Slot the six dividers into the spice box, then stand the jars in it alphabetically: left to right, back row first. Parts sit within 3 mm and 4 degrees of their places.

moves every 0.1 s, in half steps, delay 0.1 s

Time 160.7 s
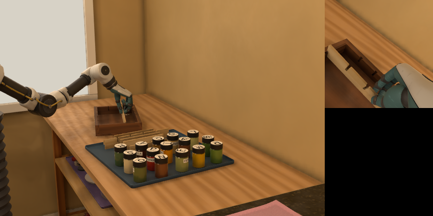C515 R454644763498600501594502535001t515538626i522555626m505553624r490540566l479539560e375619702

hold
R500496502
hold
R498496500
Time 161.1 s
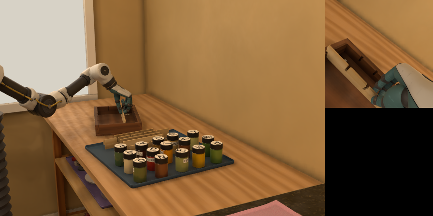C515 R454644763498600501594502535001t514538626i522555626m505553624r490540566l479539560e375619703

hold
hold
Rt499501499i500500499m500499500
R498496500t500499500i500499500m500499500
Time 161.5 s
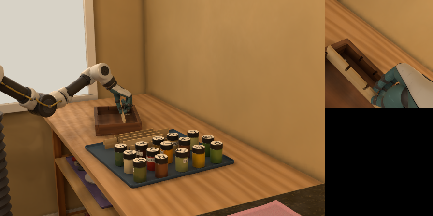C515 R454644763498600501594502535002t514537626i522555626m505553624r490540566l479539560e375619703

Rt500498500i500502500m500502500
Rt500497500i500504500m500505500
Rt500493499i500509500m500509500
Rt500496499i501505500m501505501
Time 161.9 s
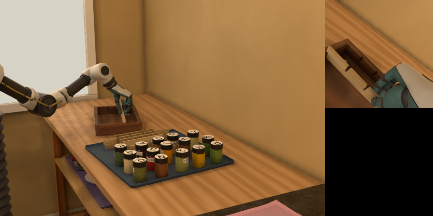C515 R454644763498600501594502535008t514534626i522558626m505556624r490540566l479539560e375619703

Rt501499499i501501500
Ri501498499
Rm501500500
Rt500501499
R498482498
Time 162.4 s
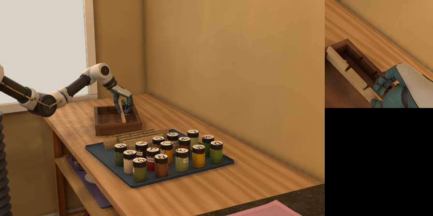C515 R454644763498600501594502535013t515532625i523560625m506560625r490540566l479539560e375619703

R498460498
R499450488500502500500
R501458468500506500500
R505474445500510500500
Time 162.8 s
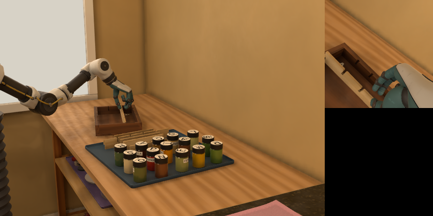C515 R454636760498600501594502533012t515533624i523560625m506560625r490540566l479539560e376618702

R508488433500512498500
R507496429498512498500
R507496429498514498500
R507496431500514498500
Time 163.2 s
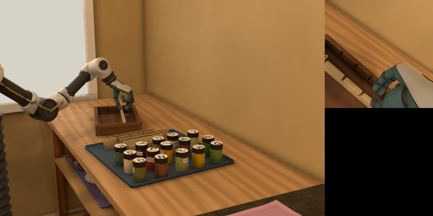C515 R456635746499600501597501525012t515533624i523560625m506560625r490540566l479539560e378624694

R507498431500512498500
R506510439498510500500
R504528457498508500500
R500544476
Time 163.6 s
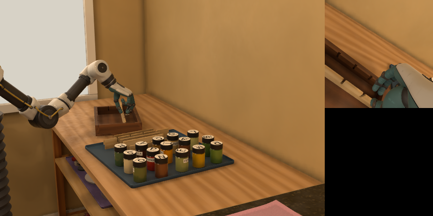C515 R458638734500600500598500517012t515533624i523560625m506560625r490540566l479539560e380629685

R497548490
R498536498
R498518500
R498502500
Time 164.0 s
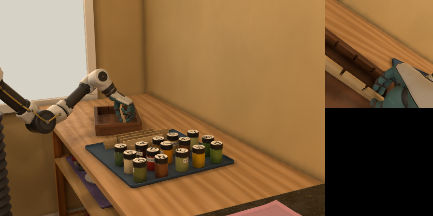C515 R458646733500600500599500517012t515533624i523560625m506560625r490540566l479539560e378631682

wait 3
Rt500506500i498494499m498494500
hold
Ri498494499
Ri499497500m499498500
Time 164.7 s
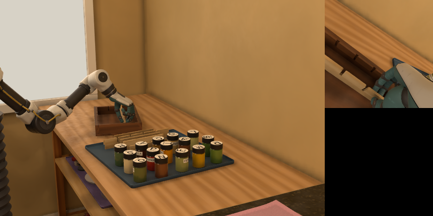C515 R458646733500600500599500517003t515537624i522556625m505556626r490540566l479539560e378631682

Rt500503500i499494499m499497499
Rt500505500i499494499m499496499
Rt500507499i499494499m499496498
Rt500508499i499494499m500495498
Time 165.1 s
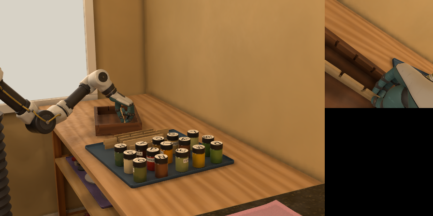C515 R458646733500600500599500517001t515538625i521554626m503555626r490540566l479539560e378631682

Rt501509497m501496497
Rt501510496i500494498m502496497
hold
hold
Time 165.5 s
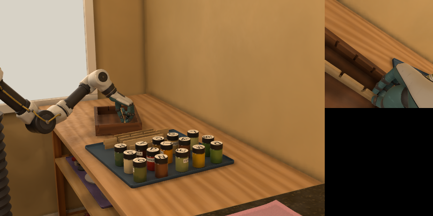C515 R458646733500600500599500517001t515539625i520554626m504555625r490540566l479539560e378631682

hold
R496492500
R498488500
R498484498
R498484496
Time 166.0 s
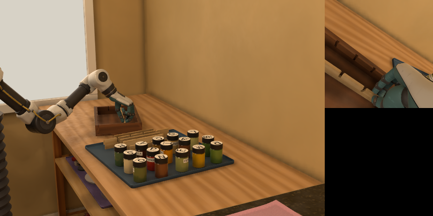C515 R458645733500600500599500517001t515539625i521554626m504555625r490540566l479539560e378631683

R497488494
R495492494
R498496496
R500498500
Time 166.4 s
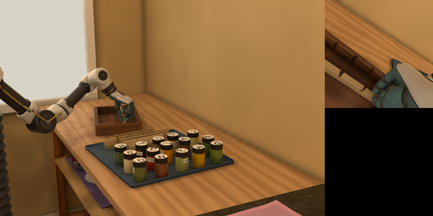C515 R458644733500600500599500517001t515539625i521554626m504555625r490540566l479539560e378631682

R500504502
R496510502
R496516502
R496516502
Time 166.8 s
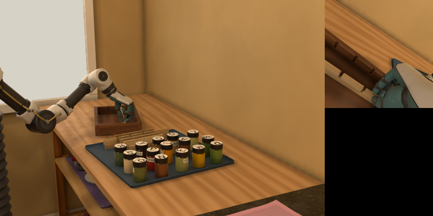C515 R458646733500600500599500517001t515539625i521554626m504554625r490540566l479539560e378631682

hold
Rt499502500i501503500m499500502
Ri501506501
R498504500t500504499i501506501m499500502
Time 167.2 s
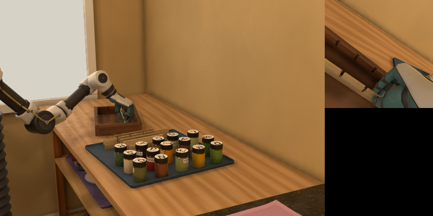C515 R458648733500600500599500517002t514538625i521556626m504555626r490540566l479539560e377632682

Rt501505498i500501499m500499500
Rt500503499i500499499
Rt500499500i500498500m500500499
Rt500497501i500501501m500502500
Rt500495500i499504500m499504500
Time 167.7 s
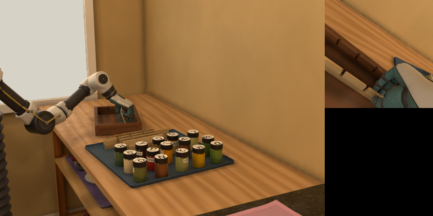C515 R458648733500600500599500517005t514537625i522558626m503556627r490540566l479539560e377632682

Ri499503500
Ri500501500m501502500
Rt501500500i502499500m502500499
Ri502498499m502500499
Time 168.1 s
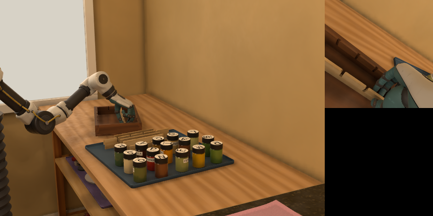C515 R458648733500600500599500517012t514533625i521561626m503559627r490540566l479539560e377632682

Rt501501500m502500499
R496494500
R496482498500504498500i501500500
R498462498500508498500
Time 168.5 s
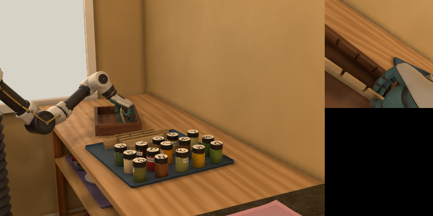C515 R458647733500600500599500516010t515534625i523559625m506559625r490540566l479539560e377632682

R501442492502522496500
R506430479501540494500t500501500
R512434459499554490500
R520446440497560490500
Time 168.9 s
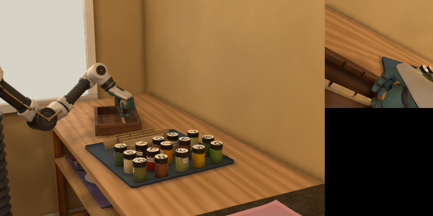C515 R460634728505600499599495487009t515535625i524559625m506559625r490540566l479539560e379628687

R525466427497562490500
R529480421497562490500
R531490421495562490500
R530494419493562491500
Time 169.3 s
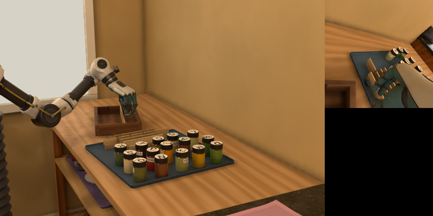C515 R466631714510599495586489451009t515535625i524559625m506559625r490540566l479539560e384625685

R529496421493560491500
R529498421491560493500
R526500431491554493500
R519508448493544495500
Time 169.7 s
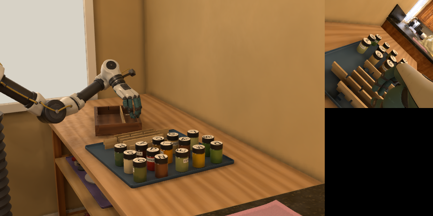C515 R472632698511598485559482421009t515535625i524559625m506559625r490540566l479539560e391620683

R511510469496528496500
hold
hold
R496496500500500500500
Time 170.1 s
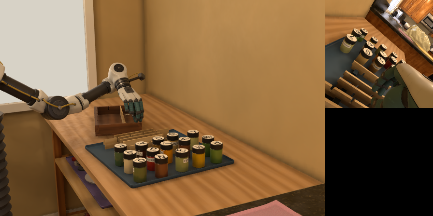C515 R474633694511598482548479415009t515535625i524559625m506559625r490540566l479539560e392618683

hold
R496502500
R496526500
R496552500
R498564500
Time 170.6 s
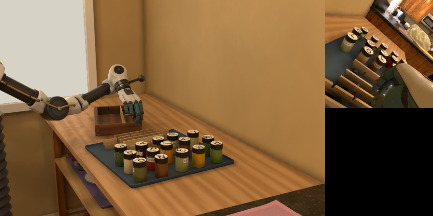C515 R474639694510598482548479415009t515535625i524559625m506559625r490540566l479539560e391619683

R498556498
R498544498
R496528500
R496514500
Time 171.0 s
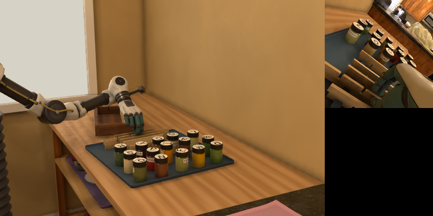C515 R474649694510598482548479415009t515535625i524559625m506559625r490540566l479539560e389622682

hold
hold
hold
Rt501501500i497495500m498495500
Rt501507500m498492500
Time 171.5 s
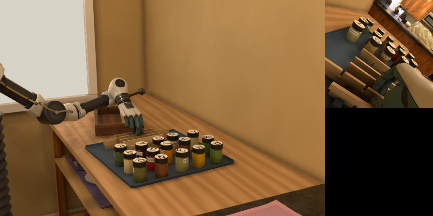C515 R474650694510598482548479415008t515535625i524559626m506559625r490540566l479539560e389622682

Rt501510499
Rt501511498m500497499
Rt501511496i500498499m500498497
Ri500496498m500498497
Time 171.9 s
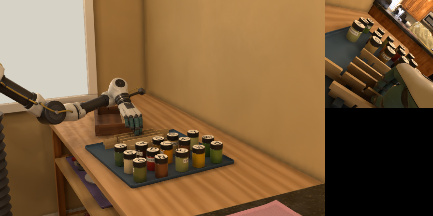C515 R474650694510598482548479415001t515540625i521556626m504556626r490540566l479539560e389622682

Rt499505497i500494498m501497497
Rt499504497i500492497m501494496
Rt499504497i499491497m501493496
Ri499492497m501492497
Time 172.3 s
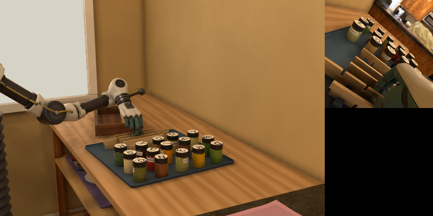C515 R474650694510598482548479415001t515538624i522554625m504555624r490540566l479539560e389622682

hold
hold
hold
Rt501506500i500501500m500504503
Rt501509500m500506504
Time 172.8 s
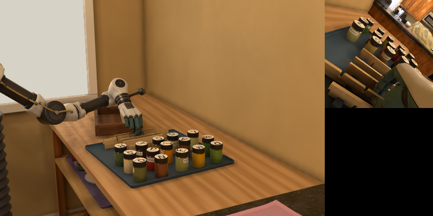C515 R474650694510598482548479415001t514536624i521552624m505552624r490540566l479539560e389622682

Rt501507501m499508504
Rt501510499i500496499m499504502
Rt501509498i499491498m500498499
Rt501508497i499490497m501495498
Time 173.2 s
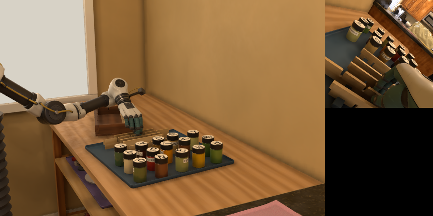C515 R474650694510598482548479415003t515540626i521556626m504559628r490540566l479539560e389622682

hold
hold
hold
R498484500
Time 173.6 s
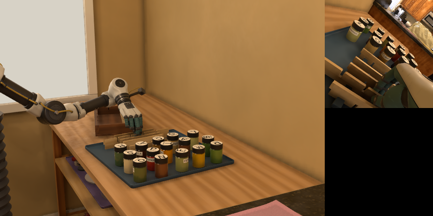C515 R474650694510598482548479415001t515539625i521555626m506556627r490540566l479539560e389622682

R498470500
R498446500500498500500
R494428503500492500500
R484416520502478500500
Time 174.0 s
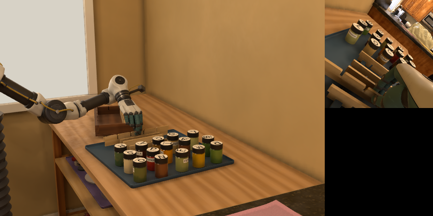C515 R474643694510598482549479415001t514539625i521554625m506556627r490540566l479539560e390621682

R472418543502466502500t500501498i500497498m499496497
R455432575502454502500t500500497i500498498m499495496
R443450598502448502500t500499497i500498498m499495496
R436470613502444502500t501504496i500496498m500496497
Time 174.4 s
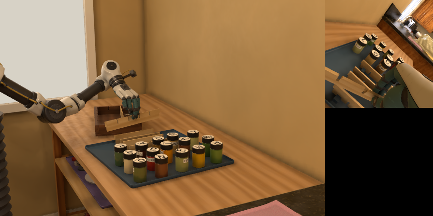C515 R468629705513598487569481430002t514536624i521553624m505554624r490540566l479539560e385623687

R437482615502446504500t501508497m500497499
R435490615502446504500t502513498i500495499m501499501
R435494615502446504500
R435498615502444502500
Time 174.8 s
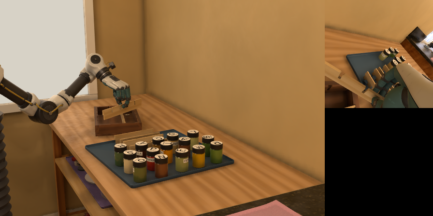C515 R456626728515599493591484461001t515537624i522553624m505554625r490540566l479539560e373625698

R435498615502444502500i499499500m500501500
R436506611500446504500i498497499
R442516604500450504500i498495499
R457530576500458502500i498492497m499497499
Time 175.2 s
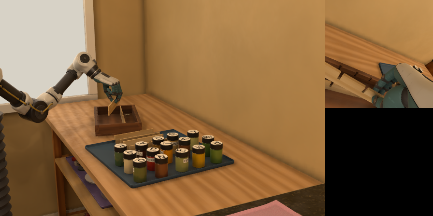C515 R442628754513599500599487502001t515539624i520555626m505557626r490540566l479539560e362624706

R474538545502470502500i499489495m499495498
R488528517502484502500i501490496m499493498
hold
hold
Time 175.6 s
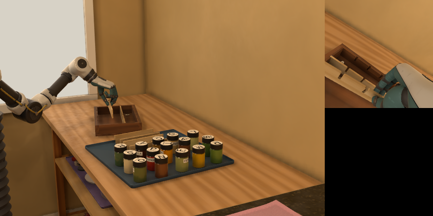C515 R438634760512599502598487516001t515538624i521553625m504554626r490540566l479539560e358626706

hold
R500510498500502504500i499499499m502501499
R504520496499506508500i499498499
R504516496i499496498m502501499
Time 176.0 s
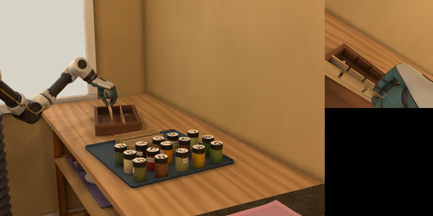C515 R439635760511599502598489515001t515538624i521554625m505555626r490540566l479539560e359626705

R500502498i499493497m502498498
Ri499490496m501496498
R496496498500500500500i499488495m499494498
hold
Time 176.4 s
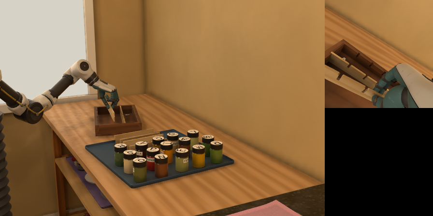C515 R439637760509600501599491514001t515539624i520554625m507556625r490540566l479539560e360626705

R498490500
R498476500
R498472500
hold
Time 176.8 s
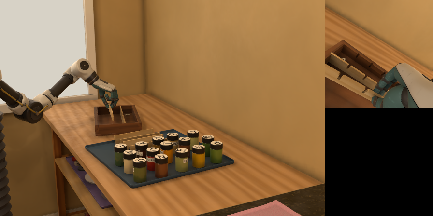C515 R439635760509600501599491514001t514538624i520552624m506554625r490540566l479539560e360625706

hold
hold
R500508500501504508500
R502518500500508516500
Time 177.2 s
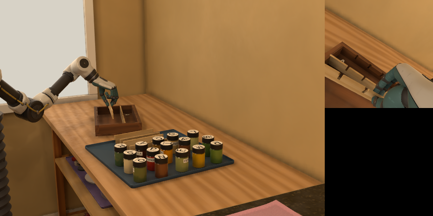C515 R439635760507600502599493513001t514538624i520552624m506554625r490540566l479539560e361625706

R502516500499508514500
hold
hold
hold
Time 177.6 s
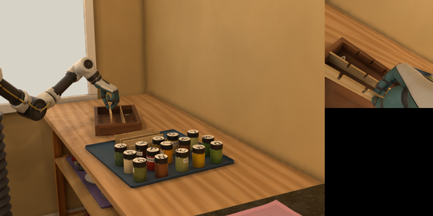C515 R439637760500600501600500509001t514538624i520552624m506554625r490540566l479539560e363623706

hold
R496500500
R496506500
R496512500
